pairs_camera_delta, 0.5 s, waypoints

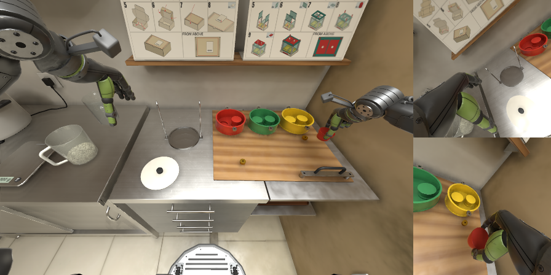R 486 -26 577, 1 69 72, 53 -62 59, 34, tips 15 12 124, 15 77 126, 6 44 66, -10 41 59, -22 41 54. L -229 -81 389, 0 69 72, 0 72 -69, 96, tips 15 12 123, 21 -106 124, 4 -106 125, -13 -107 122, -28 -104 102. Base. Head 0 46. Camera 540, 0 -70 -72

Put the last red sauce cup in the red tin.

R: rotation rx=-0.4 ry=+0.1 rz=+0.2 grip=-15 thumb thumb_x=+0 thumb_y=+6 thumb_z=+0 index index_x=+1 index_y=-5 index_z=-1 middle middle_x=+0 middle_y=+0 middle_z=+0 ring ring_x=+0 ring_y=+0 ring_z=+1 little little_x=+0 little_y=+0 little_z=+0 | L: rotation rx=+0.0 ry=+0.0 rz=+0.0 | base forward=+2 left=+11 turn_left=+5.6
